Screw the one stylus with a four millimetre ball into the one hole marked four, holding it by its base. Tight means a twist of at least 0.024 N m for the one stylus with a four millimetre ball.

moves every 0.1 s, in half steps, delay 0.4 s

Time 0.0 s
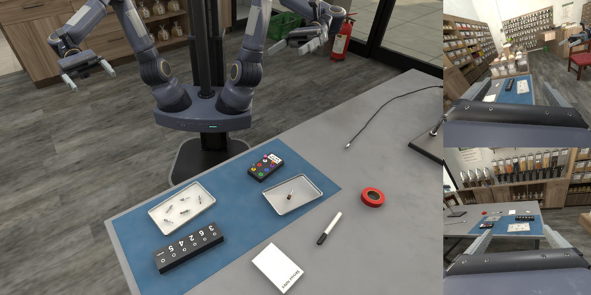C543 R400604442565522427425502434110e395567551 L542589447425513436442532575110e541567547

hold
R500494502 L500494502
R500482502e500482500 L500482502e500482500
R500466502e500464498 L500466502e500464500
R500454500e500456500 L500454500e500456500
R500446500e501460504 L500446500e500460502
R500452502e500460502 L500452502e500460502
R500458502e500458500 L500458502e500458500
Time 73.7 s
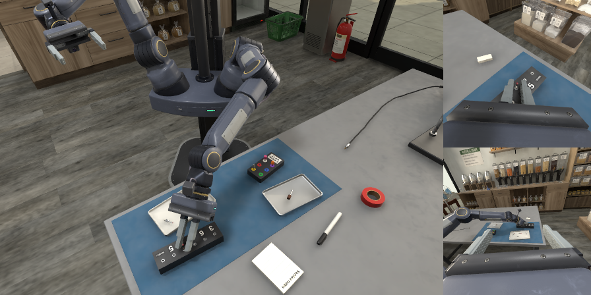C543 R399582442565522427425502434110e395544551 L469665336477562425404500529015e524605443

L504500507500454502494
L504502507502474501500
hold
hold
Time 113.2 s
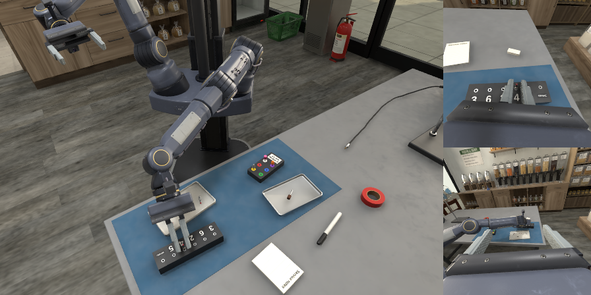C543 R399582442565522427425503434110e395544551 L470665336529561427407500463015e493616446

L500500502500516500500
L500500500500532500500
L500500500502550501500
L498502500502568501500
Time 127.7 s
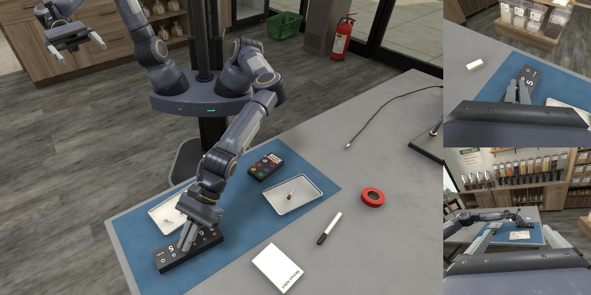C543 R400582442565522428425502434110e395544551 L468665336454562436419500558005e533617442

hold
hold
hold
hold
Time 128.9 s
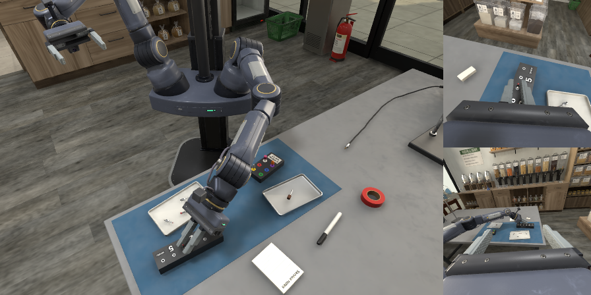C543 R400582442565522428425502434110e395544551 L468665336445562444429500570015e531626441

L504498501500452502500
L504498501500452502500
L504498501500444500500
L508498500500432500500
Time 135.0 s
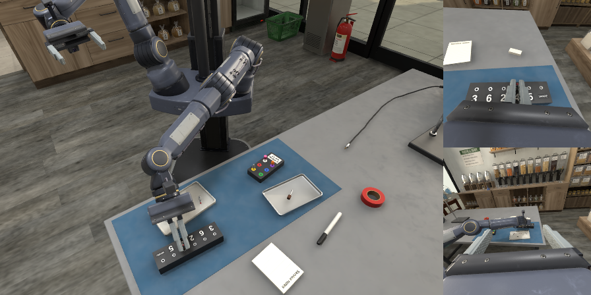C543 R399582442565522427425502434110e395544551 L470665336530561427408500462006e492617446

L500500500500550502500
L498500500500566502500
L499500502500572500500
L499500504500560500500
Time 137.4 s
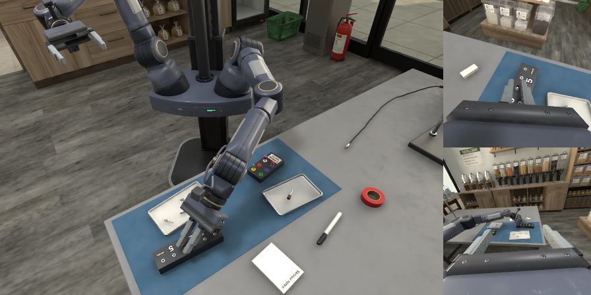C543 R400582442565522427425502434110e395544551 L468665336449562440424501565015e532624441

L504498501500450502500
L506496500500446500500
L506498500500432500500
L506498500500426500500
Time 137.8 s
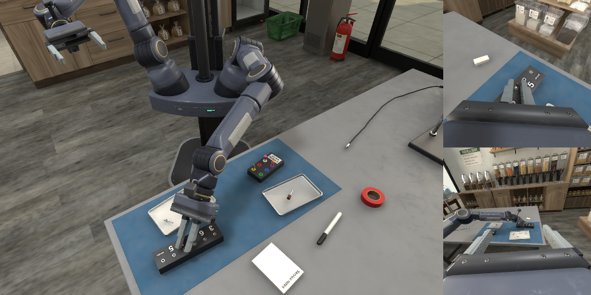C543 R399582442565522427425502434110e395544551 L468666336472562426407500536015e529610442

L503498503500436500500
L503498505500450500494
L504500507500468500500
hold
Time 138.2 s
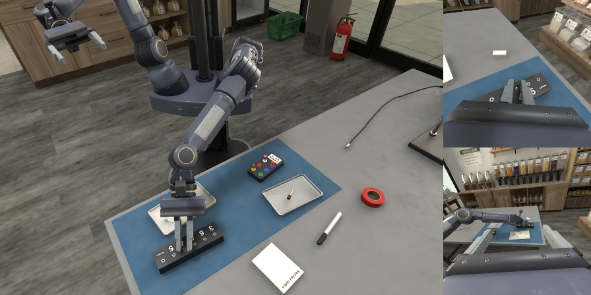C543 R399582442565522427425502434110e395544551 L469665336506561421400500492015e511604443

L503502505500496502497
L503500503
L503500503500500500500
L503500503500502500500
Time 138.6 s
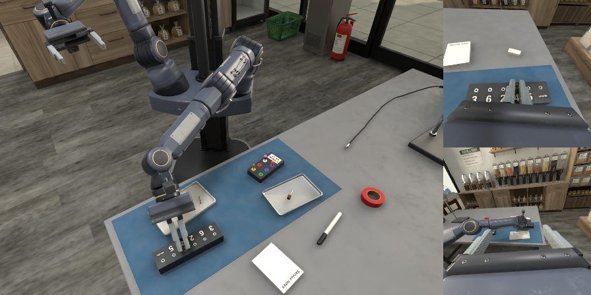C543 R399582442565522427425503434110e395544551 L470665336530561427407500462007e492617446

L500500502500516500497
L500500502500532500500
L500500500502548500500
L499502502502564500500
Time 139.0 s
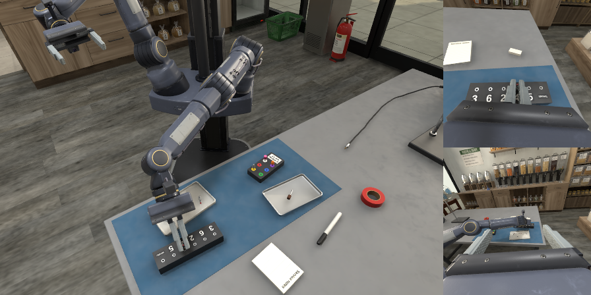C543 R399582442565522427425502434110e395544551 L470665336530561427408500462006e492617446

L499502502502570500500
L499502504502562500500
L499502504500550500500
L497502505500550500500
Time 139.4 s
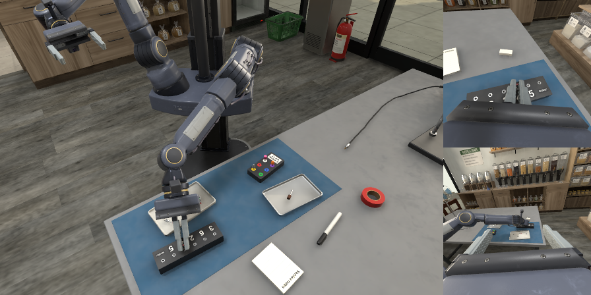C543 R399582442565522428425502433110e395544551 L469665336509561422401500489005e504607444

L499502502500548498500
L499502502500546498500
L499500502500544500500
L499500502500544500500
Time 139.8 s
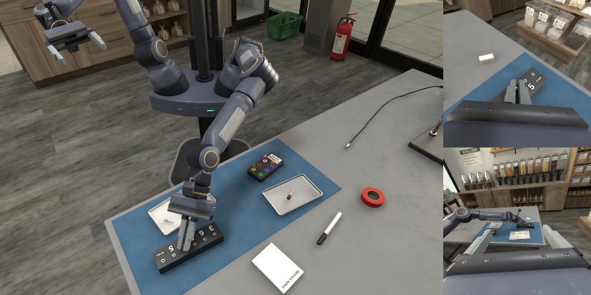C543 R399582442565522428425502434110e395544551 L469665336473561426406500534006e524605443

L500500502498542500500
L500500502498538500500
L500500502498526500500
L500502502
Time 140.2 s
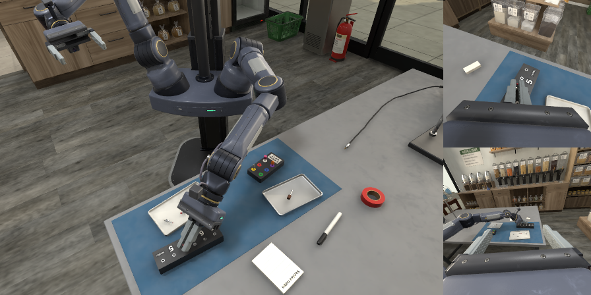C543 R400582442565522428425502434110e395544551 L468665337449562440423500564006e534620442

hold
hold
L500502502502500500510
hold
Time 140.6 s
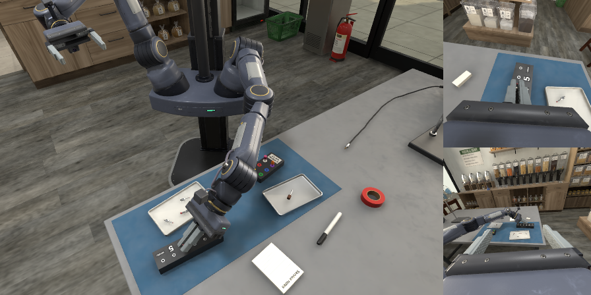C543 R399582442565522427425502434110e395544551 L468665337436561453441500581005e524627441

hold
hold
L502496501500498500500
L504496501500486500500
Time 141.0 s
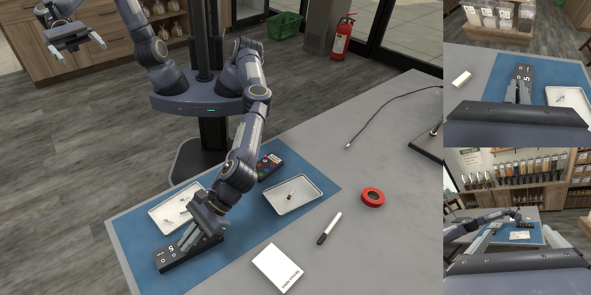C543 R399582442565522427425502434110e395544551 L468665337436561454441500581005e523627441

L504496499500470498500
L502498501498460500500
L500498502498458500500
L502500501500456500500
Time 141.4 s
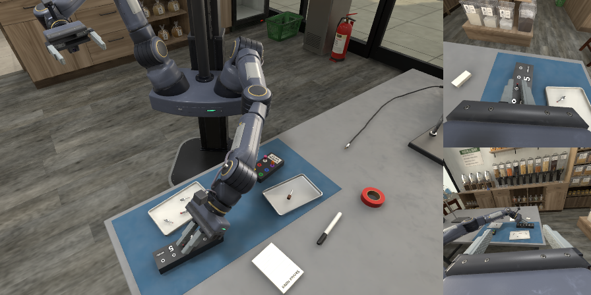C543 R399582442565522427425502434110e395544551 L468665337437562452439500580015e523627441

L500498502500454502500
L503498503500454502500
L504498501500452502500
L504498501500450502500
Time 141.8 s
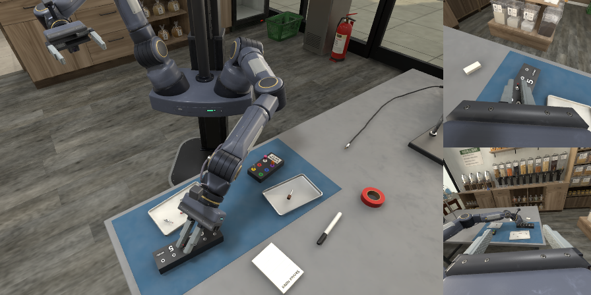C543 R400582442565522427425502434110e395544551 L468665336455562436419501558015e534621442

L506498500500446500500
L506498500500432500500
L504496501500426500500
L503496503500438500500
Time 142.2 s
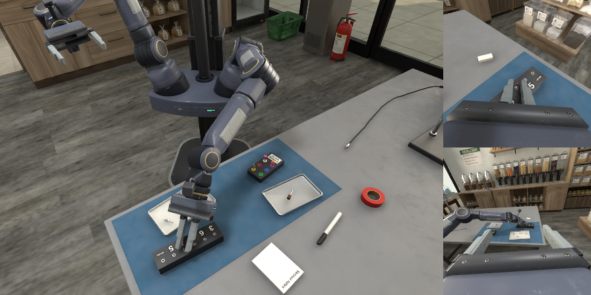C543 R399582442565522427425502434110e395544551 L469666336479561424404500527015e525606443

L503500505500450502494
L506502507500468502500
L504502507502486500494
hold
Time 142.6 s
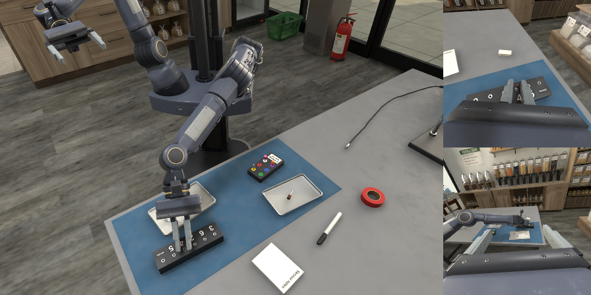C543 R399582442565522427425502434110e395544551 L469665336516561422402500480015e505606444

L501502504500500500500
L500500502500500500497
L502498501
L502498501498500500497
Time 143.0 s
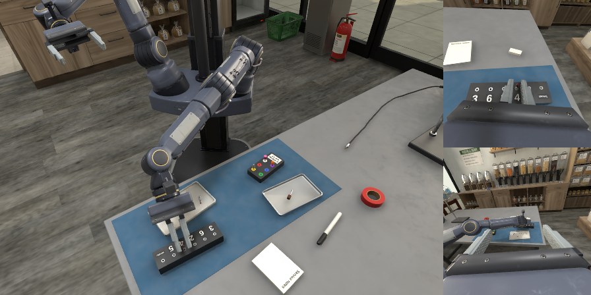C543 R399582442565522427425502434110e395544551 L470665336531561427408500462013e492617446

hold
hold
L502498501500502502500
L502498500500516500500
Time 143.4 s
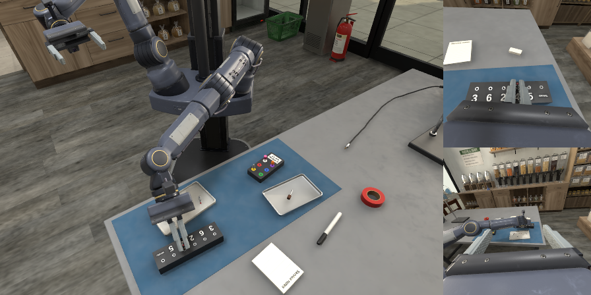C543 R399582442565522427425502434110e395544551 L470665336531561427408500461006e491618446

L500498500500532500500
L500498500500548500500
L500500500500566500500
L499500502500572500500
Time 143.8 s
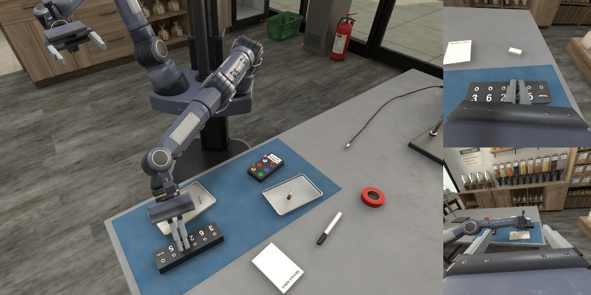C543 R399582442565522427425502434110e395544551 L470665336529561427407500463005e492617446

L499500502502562500500
L499500502502552500500
L497500505500548500500
L499500502498546499500
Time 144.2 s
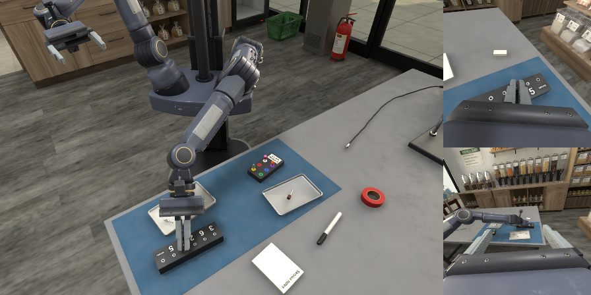C543 R399582442565522428425502434110e395544551 L469665336497561421400500504006e511604443

L499498502498546499500
L499498502500546500500
L499498502500544500500
L500498502498542500500
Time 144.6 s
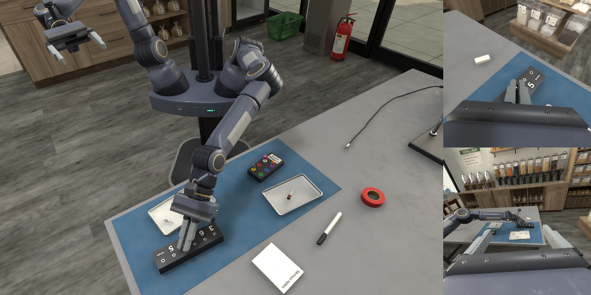C543 R399582442565522428425502433110e395544551 L468665336467562429409500542005e528608442

L500498502498540500500
L500498502498526500500
L500500502498508500500
hold
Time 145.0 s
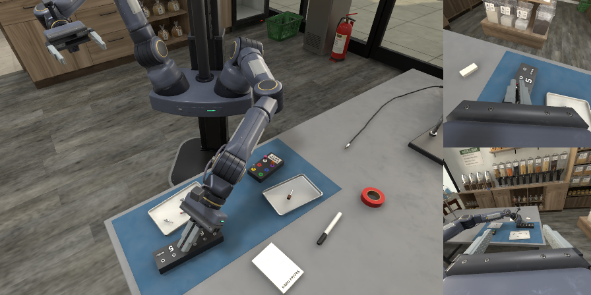C543 R399582442565522427425502434110e395544551 L468665337445562444429500570006e532623441

hold
L500500502500500500525
hold
hold
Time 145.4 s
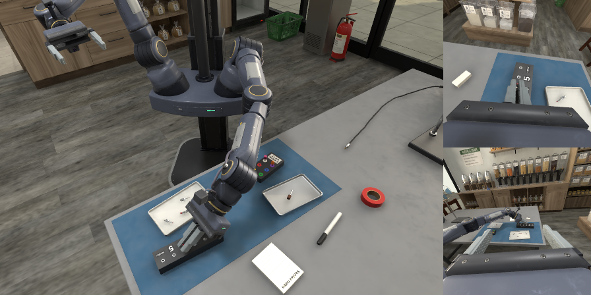C543 R399582442565522428425502434110e395544551 L468665337436561453441500581005e523627441

hold
L500498502
hold
hold
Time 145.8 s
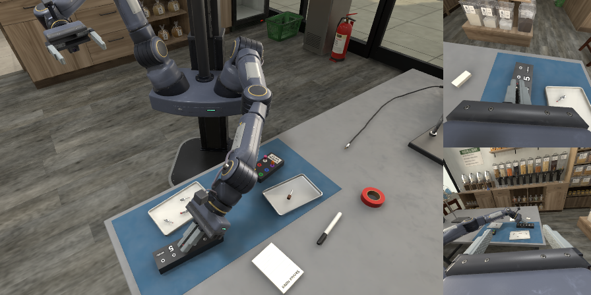C543 R399582442565522427425502434110e395544551 L468665337436561454441500581006e523627441

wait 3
L501496504
L499496504
hold
hold
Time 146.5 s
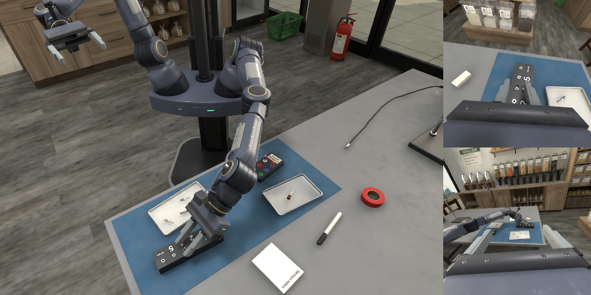C543 R399582442565522427425502434110e395544551 L468665337436562453441500581030e522627441

L501486504500500500504
L503472505500500500518
L516450513
L528434522498500500537
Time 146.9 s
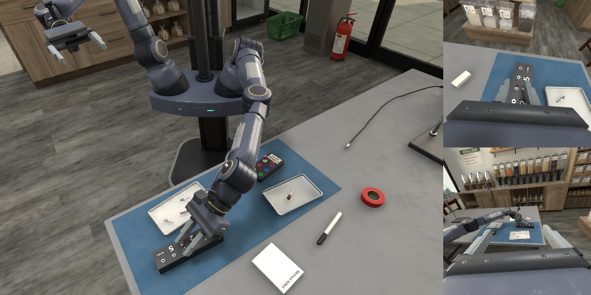C543 R399582442565522427425502434110e395544551 L468665337436562453441500581030e523627441

L551428537
L564434550500500500518
L567444551e596472529
L557454545
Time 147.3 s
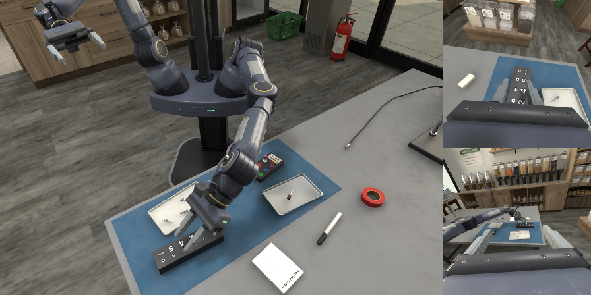C543 R399582442565522428425502433110e395544551 L470657338437562453441500580044e527624441

L539466531
L523476519
L509486510
hold
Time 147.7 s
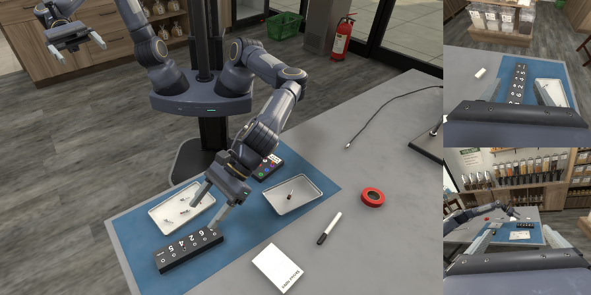C543 R400582442565522428425502433110e395544551 L483644348437561453440501580070e550616446

L500498502
hold
hold
hold
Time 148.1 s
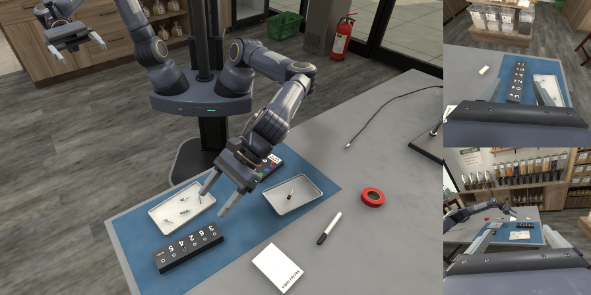C543 R400582442565522428425502434110e395544551 L487640351437561453440500580070e557613450

L498498500
hold
L500498500
hold
hold
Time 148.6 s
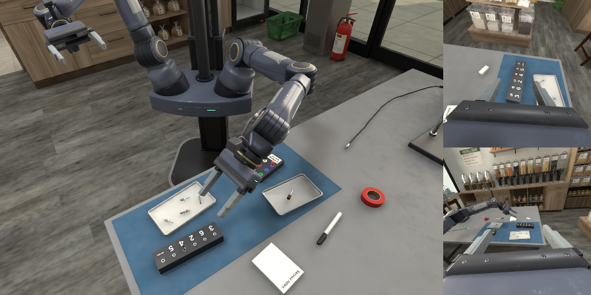C543 R400582442565522428425502434110e395544551 L487640351437561453440500580070e557613450

hold
hold
hold
hold
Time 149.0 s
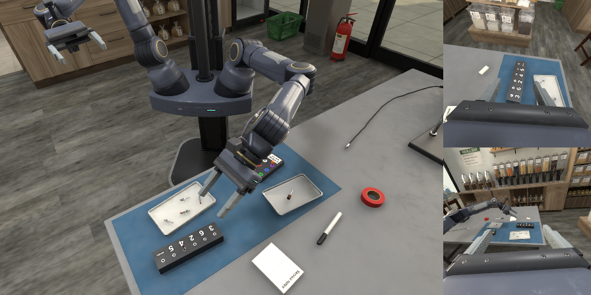C543 R400582442565522427425502434110e395544551 L487640351437561453441500580070e557613449

hold
hold
hold
hold
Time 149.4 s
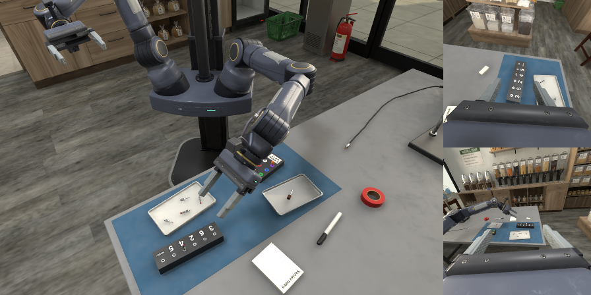C543 R400582442565522427425502434110e395544551 L487640351437561453441500580070e557613449

hold
hold
hold
hold
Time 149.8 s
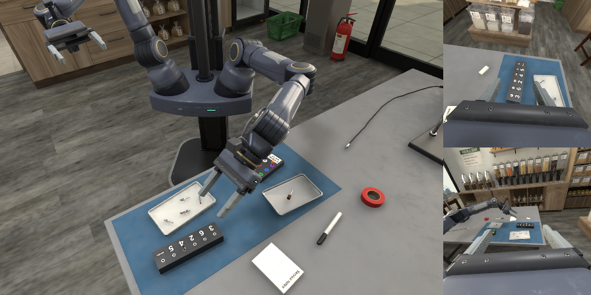C543 R400582442565522427425502434110e395544551 L487640351437561453441500580070e557613449

done
